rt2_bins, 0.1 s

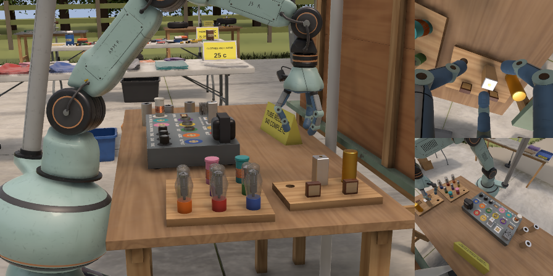R 419 -335 153, -1 2 -100, 85 -53 -2, 54, tips 0 -35 147, 30 17 147, -31 18 146. Base. Camera -421 -1279 459, 50 83 -26, 85 -52 -2

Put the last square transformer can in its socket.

0 131 113 122 129 129 122 158 128 128 128 128 128 128 128 128 128 128 128 128
